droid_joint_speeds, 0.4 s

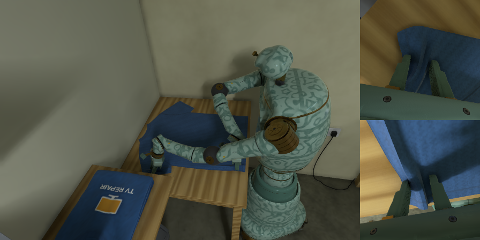R joints 94 -18 -116 101 104 -77 143, 234 120 15, -5 0 -100, 0 -100 0, 32. L joints 64 2 -21 40 30 -91 71, 699 231 17, 33 19 -92, 50 -87 0, 32. Torso joints 299. Base. Camera 223 924 1042, 27 -72 -64, -96 -25 -12

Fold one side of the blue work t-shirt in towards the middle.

[0.02, 0.02, -0.01, 0.04, -0.02, 0.00, 0.03, 0.80, 0.01, -0.02, -0.01, -0.02, -0.02, 0.04, 0.01, 0.79, 0.000, 0.000, 0.000, 0.000]
